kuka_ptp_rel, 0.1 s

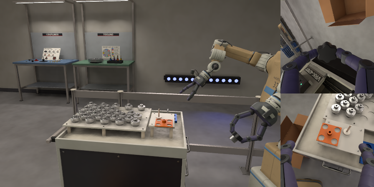R joints 114 43 -111 118 -64 -30 -110, 519 -266 273, 71 1 -71, 2 -100 0, 126, tips 0 -75 146, 0 74 147. L joints 118 42 -112 130 -68 -31 148, 475 255 272, 70 -4 -71, -63 42 -65, 33, tips 0 25 145, 0 -25 146. Torso joints 568. Base. Camera 893 909 623, -8 -96 -27, -100 9 0

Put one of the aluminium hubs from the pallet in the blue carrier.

R: PTP_REL {A1 -0.03, A2 0.30, A3 -0.02, A4 0.06, A5 0.16, A6 -0.01, A7 -0.26}
L: PTP_REL {A1 0.06, A2 -0.34, A3 0.02, A4 -0.01, A5 -0.19, A6 0.04, A7 0.36}
L: GRIP(17.8)
SET_base({forward -1.3, left -12.5, turn_left 0.72})
